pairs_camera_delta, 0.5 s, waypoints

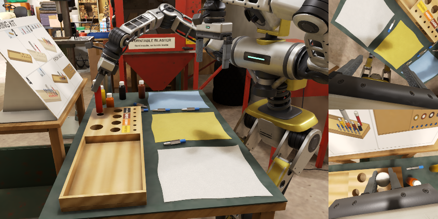R -266 -85 1017, -48 85 21, -24 -36 90, 29. L 152 -155 856, 1 93 37, -55 -31 77, 110. Base. Camera 453, -1 -93 -37

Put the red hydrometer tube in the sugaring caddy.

R: position x=+1 y=+12 z=+5 grip=-10 | base forward=+0 left=+0 turn_left=+0.0
